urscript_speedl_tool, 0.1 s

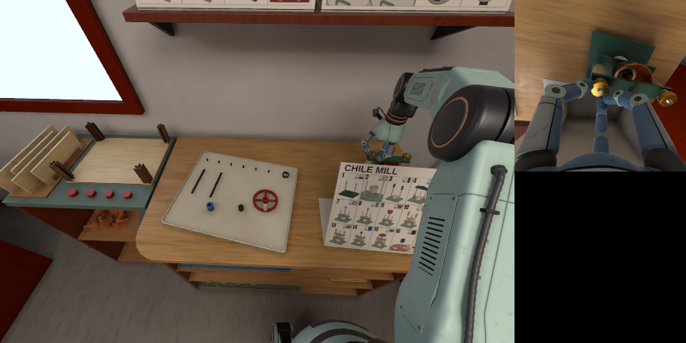R 430 533 521, 3 100 0, 92 -3 -38, 19, tips 0 -19 146, -4 16 139, -13 10 145. Base. Camera 701, 0 77 63, 100 0 0

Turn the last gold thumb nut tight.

speedl(in_tool([0.000, 0.000, 0.000, 0.00, 0.00, 0.00]), a=5)
rq_move(254)
set_thumb([-0.010, -0.038, 0.026])
set_index([0.032, 0.065, 0.036])
set_middle([-0.010, 0.072, 0.045])
set_base([0.000, 0.000, 0.00])
